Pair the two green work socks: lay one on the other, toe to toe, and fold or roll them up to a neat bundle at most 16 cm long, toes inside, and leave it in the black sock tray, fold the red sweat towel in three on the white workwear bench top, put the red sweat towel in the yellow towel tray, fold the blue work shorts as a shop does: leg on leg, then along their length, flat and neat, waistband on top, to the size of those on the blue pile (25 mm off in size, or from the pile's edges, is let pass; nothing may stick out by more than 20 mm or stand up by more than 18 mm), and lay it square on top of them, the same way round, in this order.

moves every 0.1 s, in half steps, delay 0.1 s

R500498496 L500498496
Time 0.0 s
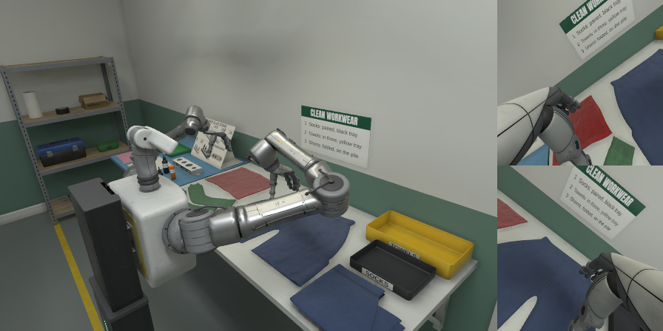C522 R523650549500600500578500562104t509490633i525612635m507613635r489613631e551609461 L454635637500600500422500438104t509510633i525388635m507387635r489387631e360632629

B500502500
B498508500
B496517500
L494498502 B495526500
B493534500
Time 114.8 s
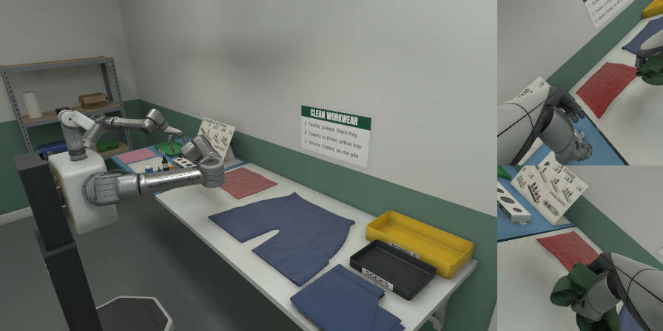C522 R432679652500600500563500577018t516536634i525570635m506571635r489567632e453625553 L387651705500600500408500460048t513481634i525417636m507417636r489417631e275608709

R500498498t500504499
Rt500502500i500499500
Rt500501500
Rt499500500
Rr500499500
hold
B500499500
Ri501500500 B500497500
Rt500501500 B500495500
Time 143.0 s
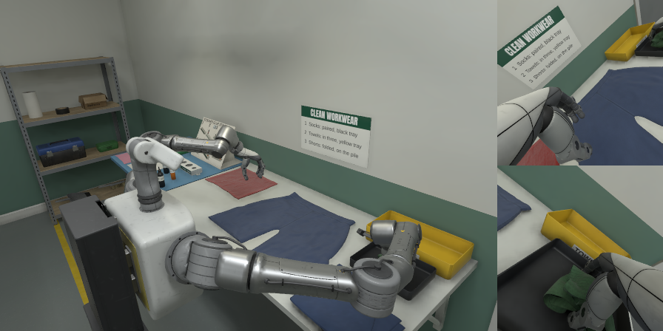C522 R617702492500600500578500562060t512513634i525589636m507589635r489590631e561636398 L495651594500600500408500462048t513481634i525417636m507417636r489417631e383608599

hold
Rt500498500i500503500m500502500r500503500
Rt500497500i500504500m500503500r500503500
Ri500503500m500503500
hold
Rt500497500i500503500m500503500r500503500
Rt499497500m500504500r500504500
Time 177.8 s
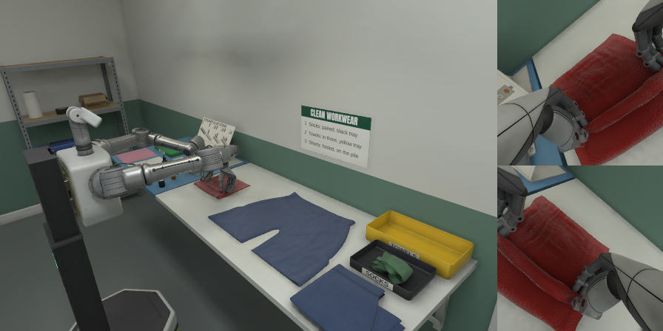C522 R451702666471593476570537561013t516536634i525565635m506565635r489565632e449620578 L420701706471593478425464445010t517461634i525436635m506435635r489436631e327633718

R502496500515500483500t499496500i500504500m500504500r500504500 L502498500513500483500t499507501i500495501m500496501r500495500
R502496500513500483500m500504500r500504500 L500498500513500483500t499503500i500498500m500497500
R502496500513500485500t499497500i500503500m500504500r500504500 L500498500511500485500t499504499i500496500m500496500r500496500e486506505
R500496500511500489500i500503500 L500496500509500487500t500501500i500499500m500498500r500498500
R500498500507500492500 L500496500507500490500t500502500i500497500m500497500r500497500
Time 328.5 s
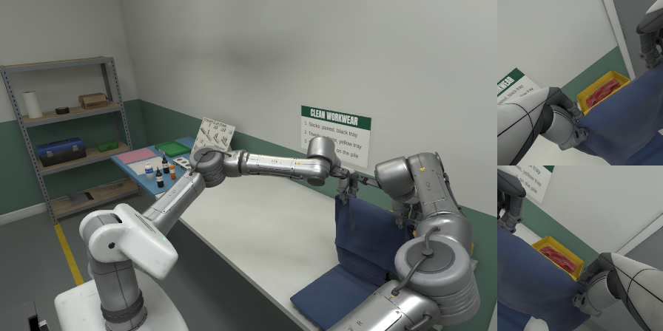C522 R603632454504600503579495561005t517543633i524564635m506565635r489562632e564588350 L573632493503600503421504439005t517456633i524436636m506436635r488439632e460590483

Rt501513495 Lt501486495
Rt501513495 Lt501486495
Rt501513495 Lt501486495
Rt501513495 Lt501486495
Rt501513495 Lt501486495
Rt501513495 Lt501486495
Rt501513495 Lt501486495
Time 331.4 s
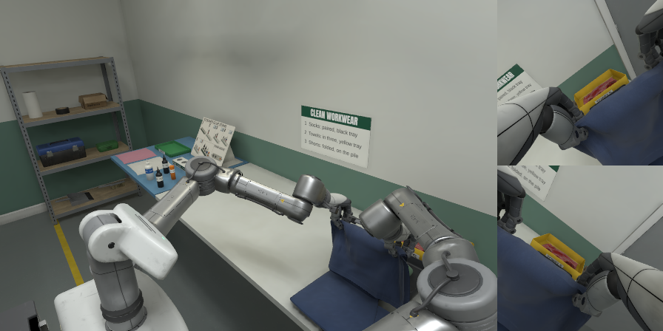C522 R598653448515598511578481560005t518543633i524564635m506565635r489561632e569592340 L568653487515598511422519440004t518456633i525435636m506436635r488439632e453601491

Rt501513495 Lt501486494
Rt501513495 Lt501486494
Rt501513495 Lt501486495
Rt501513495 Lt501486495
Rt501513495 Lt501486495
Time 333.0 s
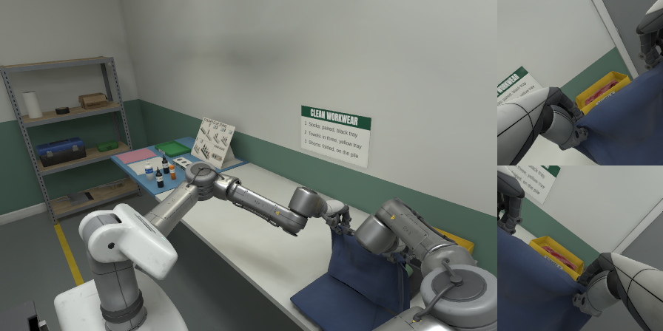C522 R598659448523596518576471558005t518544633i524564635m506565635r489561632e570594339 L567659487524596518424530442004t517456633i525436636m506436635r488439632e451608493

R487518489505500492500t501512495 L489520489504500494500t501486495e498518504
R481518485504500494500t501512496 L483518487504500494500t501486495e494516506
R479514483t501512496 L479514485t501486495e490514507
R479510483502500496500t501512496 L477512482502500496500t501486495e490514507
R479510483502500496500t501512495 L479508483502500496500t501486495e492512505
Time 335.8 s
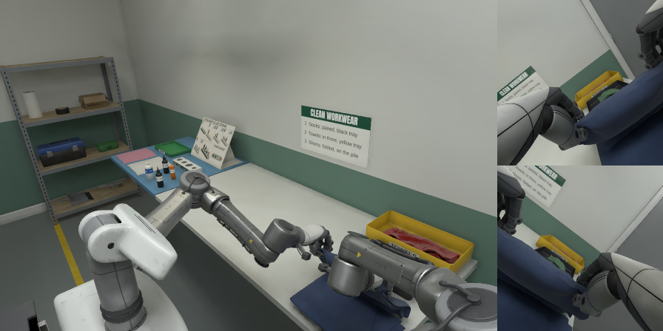C522 R579670433530593523573462556005t518544633i524564635m506565635r489561632e572596332 L549670472530593523427538443004t517456633i525436636m506436635r488439632e443616498

R471500476t501512495 L471502476t501486495
R471502476498500500500t501512495 L471502476502500502500t501486495e498498502
R471502476t501512495 L471502476t501486495e498496502
R470502476t501512495 L470502476t501486495e498500500
R470504476t501512496 L470504476500500500500t501486495e496506502
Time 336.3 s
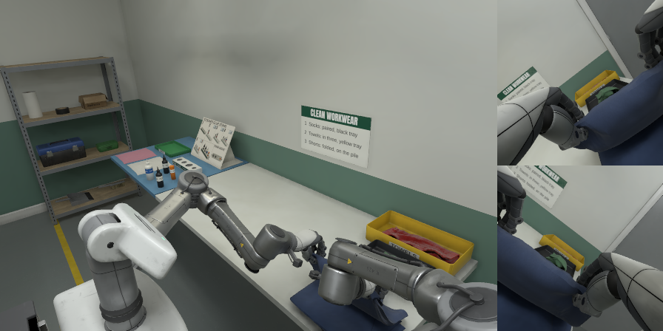C522 R572671427530593523573463557005t518544632i524564635m506565635r489561632e572595330 L542671467530593523426538444004t517456633i525436636m506436635r488439632e442616498

R473506478t501512496 L473506478t501486495e496508504
R475508480t501512496 L475508480t501486495e500510500
R477516482t501513495 L477516482500500500500t501486495e500512502
R479520483t501513495 L481520483t501486495
R483526485500500498500t501513495 L483526485t501486495
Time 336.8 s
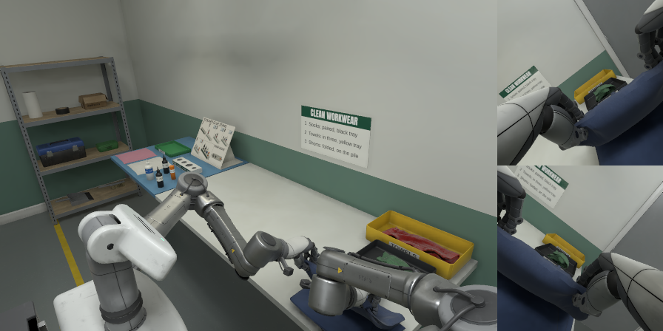C522 R566674423530593523573463557005t518544633i524564635m506565635r489561632e573596331 L536674462530593523426538444004t517456633i525436636m506436635r488439632e441619499

R483532487t501512495 L483530485500500498500t501486495
R485532489502500498500t501512495 L485532489502500498500t501486495
R485530489502500498500t501512495 L485532489t501486495
R487532487t501512495 L487532489502500498500t501486495
R489530489502500498500t501512496 L489530489t501486495
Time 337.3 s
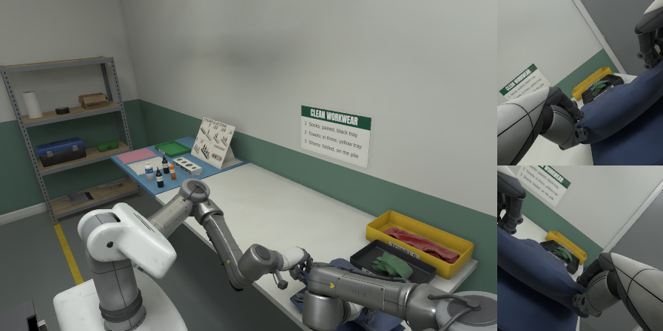C522 R562682420531592524573461556005t518544632i524564635m506565635r489561632e574602334 L532682459531592524427539444004t517456633i525436636m506436635r488439632e442627499

R489528489t501512496 L491528491t501486495e504518498
R491524491502500498500t501512496 L490526493t501486495
R494518494t501513495 L494518494502500498500t501486495
R496512496t501513495 L494512496t501486495
R496506498t501512495 Lt501486495
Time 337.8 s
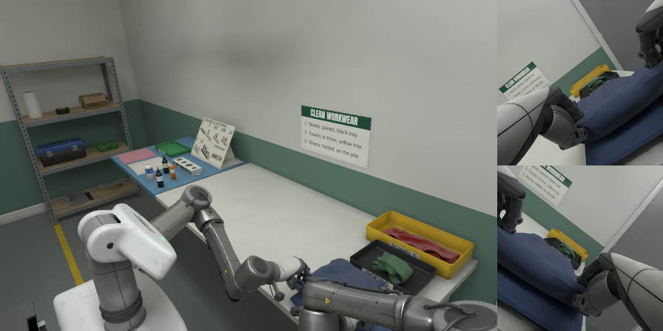C522 R561689418532591525572459556005t518544633i524564635m506565635r489561632e574608335 L530689457532591525427541445004t518456633i525436636m506436635r488439632e443631498

Rt501512495 Lt501486495
Rt501512495 Lt501486495
Rt501512496 Lt501486495
Rt501512496 Lt501486495
Rt501512496 Lt501486495
R500498500t501513495 Lt501486495
Rt501512495 Lt501486495
R500498500t501512495 Lt501486495
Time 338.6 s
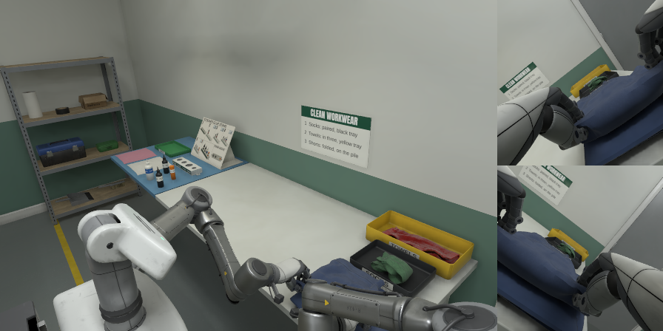C522 R560690418532591525572459556005t518544633i524564635m506565635r489561632e574608335 L530689457532591525427541445004t518456633i525436636m506436635r488439632e443631498

Rt501512495 Lt501486495
Rt501512496 Lt501486495
Rt501512496 Lt501486495
Rt501512496 L498500498t501486495
R498502498t501512495 L498504498t501486495
R496508496500500498500t501512495 L498508498t501486495
R496512496t501512495 L496512496t501486495
R494516496t501512496 L496516496t501486495
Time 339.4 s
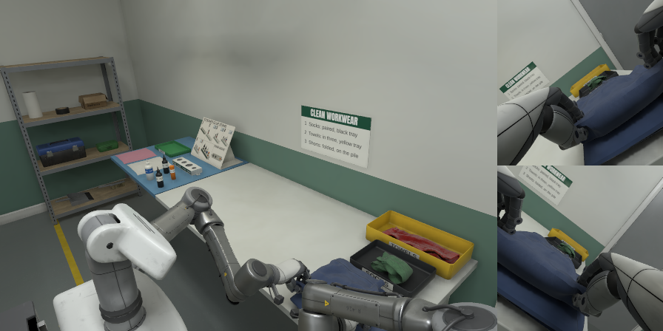C522 R560691418533591525572459556005t518544633i524564635m506565635r489561632e575609336 L530691457532591525427541445004t518456633i525436636m506436635r488439632e443633498

R496516496t501512496 L496516496500500498500t501486495
R496516496t501512496 L496516496t501486495
R496512496t501512495 L496512498t501486495
Rt501512495 L498508498t501486495
R498502498t501512495 Lt501486495
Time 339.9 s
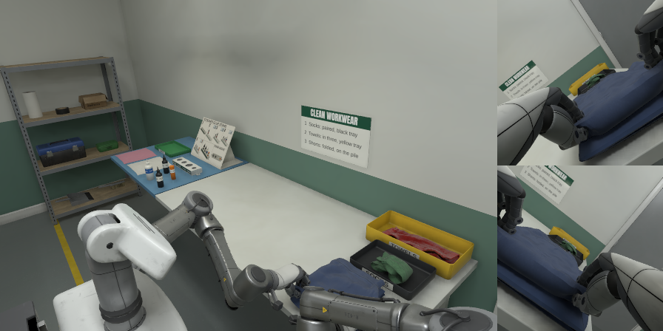C522 R559695417533591525572459556005t518544633i524564635m506565635r489562632e575612337 L529695457533591525428541445004t518456633i525436636m506436635r488439632e443636498

Rt501512496 Lt501486495
Rt501512496 Lt501486495
Rt501512496 Lt501486495
Rt501513495 Lt501487495i499510496
R496498498500502502500t501513495 L496498498498500502500t501488496i499509497
R496498498498502502500t501512496 Lt501489496m500504499
R496498498498500502500t500506498i500495499m500497499r500500499 L496498496498500502500t500495498i499506498m500503499r500500499e504488500
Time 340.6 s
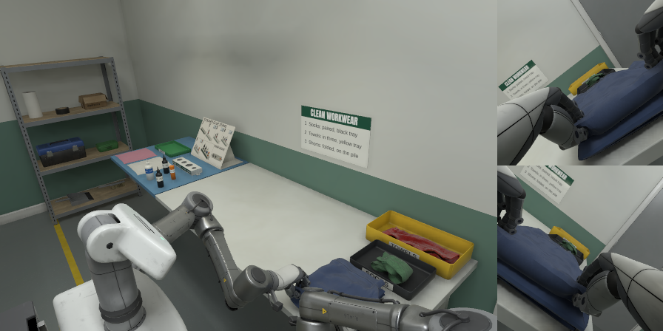C522 R559695417532591525573460555005t518544633i524564635m506565635r489562632e575612337 L529695456532592524427540444005t517456633i525435636m507436635r488439632e442636498

R496498498498500502500t499495501i501500500m500501500r500504500 L496496496498498502500t499504500i500502499m500500499r500496500e506492498
R496496496498500504500t498491501i501502500m500502500r500506500 L496496496498498504500t498509501i500498500m500497500r500494500
R496496496t498491501i500503500r500505500 L494496496t499506501i500499500m500499500r500496500
R494496496498500502500t498491501i500506501m500504500r500505500 L494496496498500502500t499508500i500495500m500496500r500495500
R494496496498500502500t499496500i500503500m500502500r500502500 L496496496498500502500t499504500i500498500m500498500r500498500
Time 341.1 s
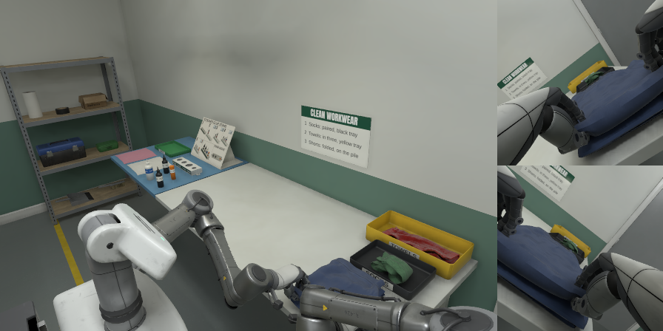C522 R558695417530593523574462556017t516534634i525566635m506567635r489568632e575611337 L528695456530593523427538443014t516465634i525434636m507434635r488434632e443635498

R496496498498500504500t499496500i500505500m500505500r500504500 L496496498498500504500t499505500i500495500m500495500r500495500
R496496496t500499500i500501500m500502500r500502500 L496496496t500501500i500498500m500498500r500498500
R496496496t499497500i500505500m500505500r500505500 L496496496500500502500t500503500i500496500m500496500r500495500
R494494496498500502500t500498500i500502500m500502500r500503500 L494496496498500502500t500501500i500498500m500498500r500498500
R496494496498500504500t499495500i500505500m500505500r500505500 L494494496498500502500t499504500i500495500m500495500r500495500
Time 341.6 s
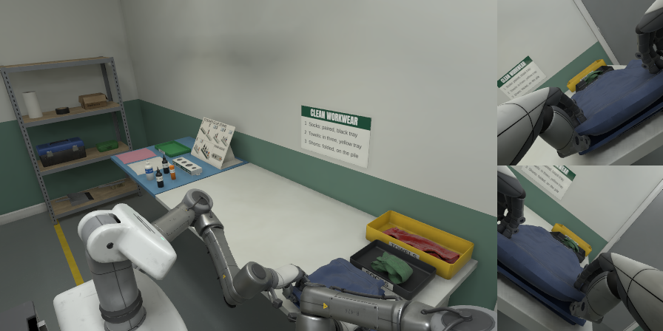C522 R557694416528594521574465557028t515529634i525572635m506573635r488573632e575610336 L527694455528594521426535443025t515470634i525429635m507429635r488428632e443634498

R496494496t500499500i500501500m500501500r500501500 L494494496498500502500t500502500i500498500m500498500r500499500
R494496496498500502500t499496500i500504500m500504500r500504500 L496494496498500504500t499505500i500496500m500496500r500496500
R494496496498500502500t500499500i500502500m500501500r500502500 L496496496t500502500i500499500m500499500r500499500
R494496498498500504500t499495500i500505500m500505500r500505500 L494494496t499504500i500496500m500496500r500495500
R494496496t500499500i500501500m500501500r500501500 L494494496498500502500t500501500i500499500m500498500r500498500
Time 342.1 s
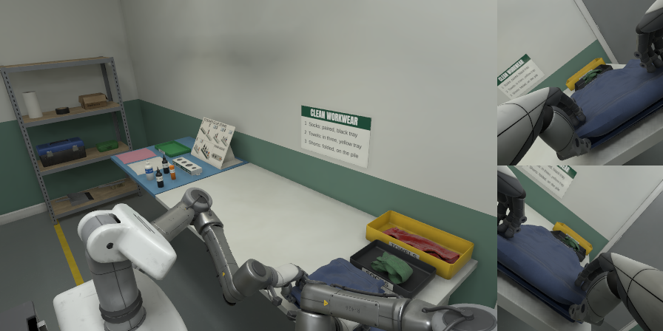C522 R556693415526595520575468557036t514525634i525577635m507577635r488578632e575609335 L526693454525595519425532442034t514475634i525424635m507424635r488424632e442633498

R494494496498500502500t499496500i500504500m500504500r500504500 L494494496498500504500t499504500i500495500m500495500r500495500
R494494496498500502500t500499500i500501500m500501500r500501500 L494496496t500501500i500499500m500499500r500499500
R496494496498500502500t499495500i500505500m500505500r500504500 L496494496498500502500t499505500i500496500m500496500r500496500
R496496496498500502500t499494500i500505500m500505500r500505500 L496494496t499507500i500494500m500494500r500494500
R496496496
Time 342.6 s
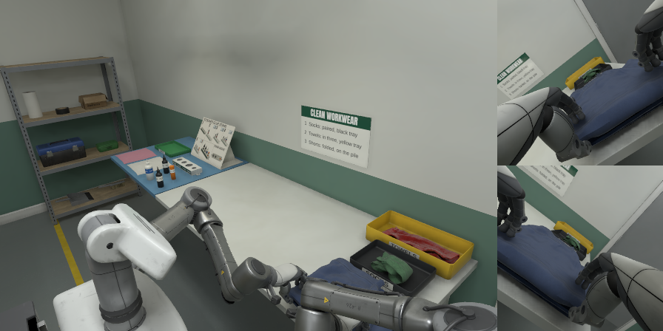C522 R555692414524595518576470558046t513520634i525582635m507582635r488582632e574607335 L525692453523596518425529441044t514479634i525420636m507419635r488418632e442631498

hold
Rm500501500
hold
R498496500500500502500i500501500 L498498498500500502500i500499500
R498492498 L498492498
R496484496498500504500t500499500i500502500m500502500r500502500 L496482496498502504500t500501500i500498500m500498500r500498500e502476500
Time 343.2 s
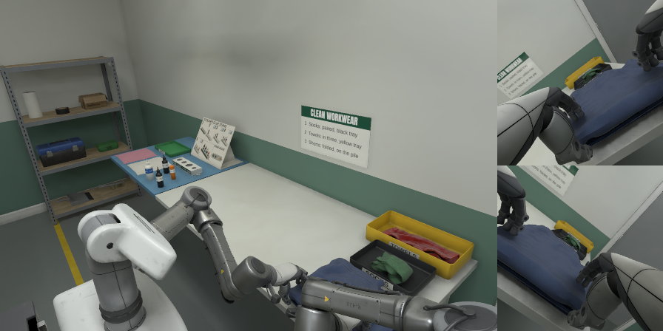C522 R555692414523596517576471558054t513516634i525586635m507586635r488586632e574607334 L525692453523596517424528441054t513484634i525414636m507414635r488414632e442631498

R494472496493500508500 L494472496493502508500
R496462496491500511500t500498500i500502500m500502500r500503500 L494462496491500511500t500502500i500498500m500498500r500498500
R498454496489500515500 L496454498489500515500
R498450498489500515500m500501500 L498448498489500517500
R500448500489500515500 L500446498489500517500
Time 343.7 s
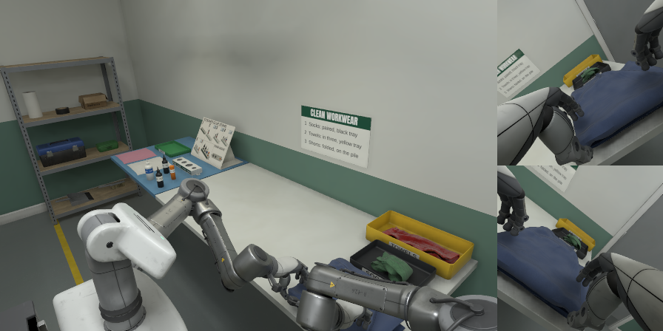C522 R554684413514598511578482560058t513514634i525588635m507588635r488589632e573598330 L524684452514598510422517440058t513486634i525412636m507412635r488412632e441619499

R502448500489500517500 L502448500489500515500e496440494
R504448502487500517500e491464477 L502448502489500515500
R504450502487500517500e491468483 L502448502487500515500
R504450504487500515500 L504448502487500515500
R504454504489500515500 L506452504489500515500
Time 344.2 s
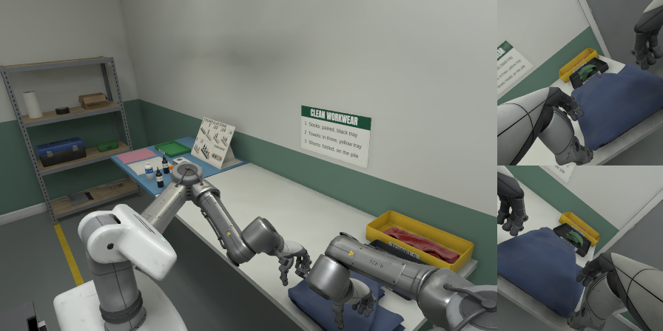C522 R554671413500600500580501560059t512514634i525588635m507588635r488589632e571589325 L524671452500600500421499439058t513486634i525412636m507412635r488412632e439605498

R506456504491500515500 L508456505489500515500
R506464504491500513500 L506464504491500511500
R504476502493500508500 L504474502493500508500
R502486500496500504500 L500486500
L500492500498500502500
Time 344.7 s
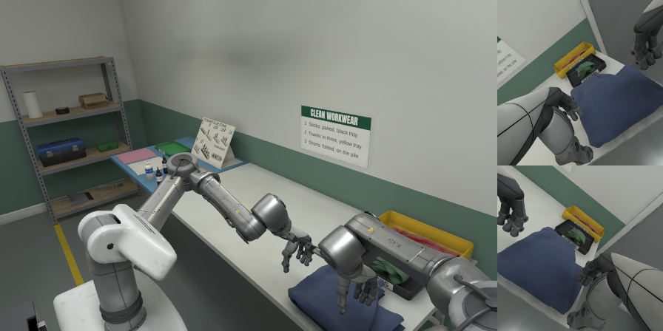C522 R555662414489599492579513560059t512514634i525588635m507588635r488589632e570587323 L525662453489599492421486440058t512486634i525412636m507412635r488412632e439599496

hold
hold
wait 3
L498500498
L498500500
L498500500
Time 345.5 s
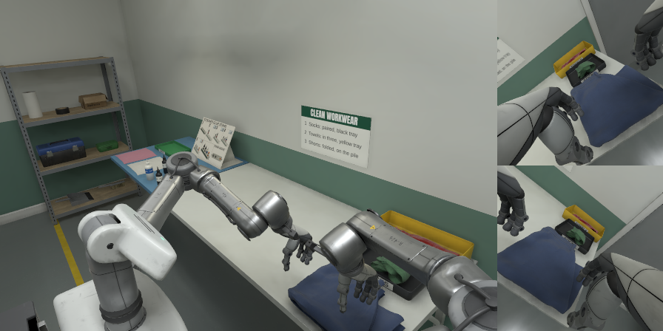C522 R556662414489599491579514560059t512514634i525588635m507588635r488589632e570587323 L525662453489599491421486440058t513486634i525412636m507412635r488412632e439599496

hold
hold
R498496498t500499500i500501500m500501500 L496496498t500501500i500499500m500499500r501499500
R496492496t500498499i500502500r500501500 L494492498m500498500r501498500
R497486492500498502500t499496499i500504500m500503500r500503500 L492486497500500502500t499504500i500496500m500496500r500496500
R495480490t500499500i500501500m500501500r500502500 L488480497t500501500i500499500m500499500r500499500
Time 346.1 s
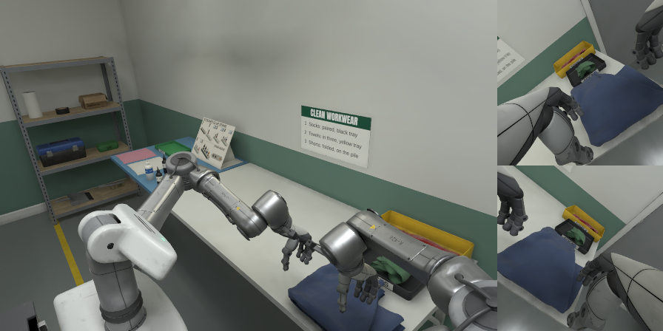C522 R555661414488599491579515560062t512512634i525590635m507590635r488590632e570587322 L525661453488599491421485440061t512488634i525410636m507410635r489410632e438598496

R495476486498500502500t499496500i500504500m500504500r500504500 L484476497498500502500t499504500i500496500m500496500r500496500
R493474484498500504500t500499500i500501500m500501500r500501500 L482474497498500504500t500502500i500498500m500498500r500498500
R493472484496500504500t499496500i500504500m500504500r500504500 L482472497498500504500t499505500i500495500m500495500r500495500
R493472484496500504500t500499500i500501500m500501500r500501500 L484470497498500504500t500502500i500498500m500498500r500498500
R495472484t499496500i500504500m500505500r500504500 L484472497498500504500t499505499i500495500m500496500r500496500
